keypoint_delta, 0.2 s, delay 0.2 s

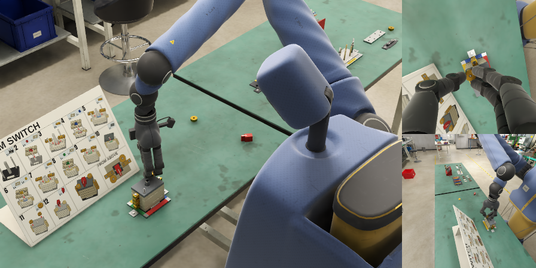R -154 1128 1278, 0 100 -1, 38 -1 -93, 9, tips 0 -17 177, 15 15 178, -15 14 178. Base. Camera 1236, 0 62 79, 100 0 0

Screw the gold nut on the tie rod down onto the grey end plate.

R503502500520500495479500504t500502500i500500500m500498499 B500500500
